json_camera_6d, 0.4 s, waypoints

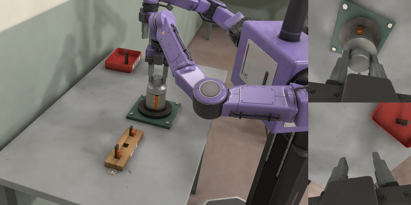R -24 -280 1428, -7 84 53, -52 -49 70, 50. L 13 -86 1199, -7 84 54, -99 -13 7, 40. Base. Camera 722, 7 -84 -54
{"right": {"position": [-0.024, -0.280, 1.428], "rotation": [-0.851, 0.229, -0.473, -0.521, -0.486, 0.701], "gripper": 0.050}, "left": {"position": [0.013, -0.086, 1.199], "rotation": [-0.134, 0.528, -0.838, -0.988, -0.133, 0.074], "gripper": 0.040}, "base": [0.000, 0.000, 0.000]}

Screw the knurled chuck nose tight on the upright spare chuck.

{"right": {"position": [-0.024, -0.280, 1.428], "rotation": [-0.851, 0.229, -0.473, -0.521, -0.487, 0.701], "gripper": 0.050}, "left": {"position": [0.013, -0.086, 1.199], "rotation": [-0.152, 0.526, -0.837, -0.986, -0.142, 0.089], "gripper": 0.060}, "base": [0.000, 0.000, 0.000]}
